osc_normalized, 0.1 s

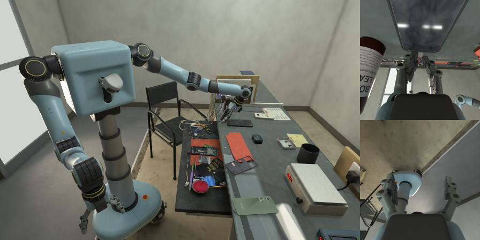R 514 -241 99, -1 0 -100, 0 -100 0, 104. L 345 624 93, -33 -33 -88, 71 -71 0, 11. Camera 1007 -306 732, -66 56 -49, 65 76 -1

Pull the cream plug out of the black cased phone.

[0.000, 0.000, 0.000, 0.000, 0.000, 0.000, -1.00, -0.003, -0.003, 0.001, -0.025, 0.024, 0.009, 0.99]
